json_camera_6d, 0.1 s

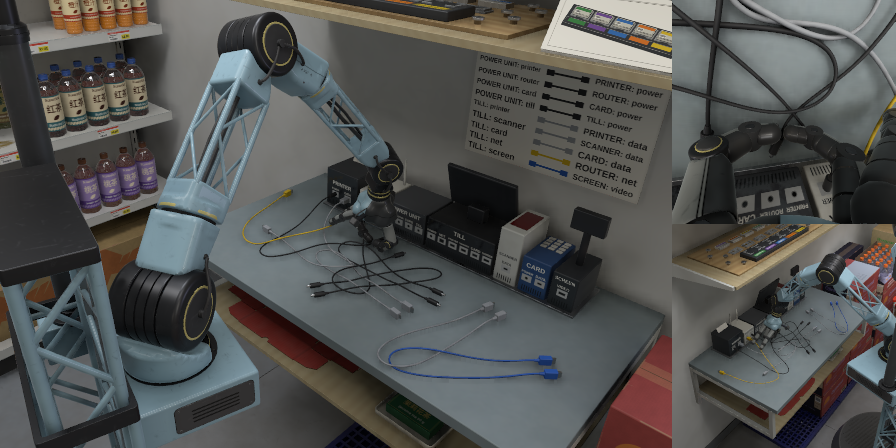R 99 52 1636, -6 72 69, -70 -52 49, 2, tips 0 -16 158, 30 124 157, 0 9 160, -30 125 157. Base. Camera 851, 2 -87 -49
{"arm": {"position": [0.099, 0.052, 1.636], "rotation": [-0.708, 0.456, -0.540, -0.704, -0.516, 0.487], "gripper": 0.002, "thumb": [0.000, -0.016, 0.158], "index": [0.030, 0.124, 0.157], "middle": [0.000, 0.009, 0.160], "ring": [-0.030, 0.125, 0.157]}, "base": [0.000, 0.000, 0.000]}

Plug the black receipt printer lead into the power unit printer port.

{"arm": {"position": [0.098, 0.052, 1.637], "rotation": [-0.707, 0.455, -0.541, -0.705, -0.517, 0.486], "gripper": 0.000, "thumb": [0.000, -0.017, 0.158], "index": [0.030, 0.124, 0.157], "middle": [0.000, 0.004, 0.160], "ring": [-0.030, 0.124, 0.157]}, "base": [0.000, 0.000, 0.000]}
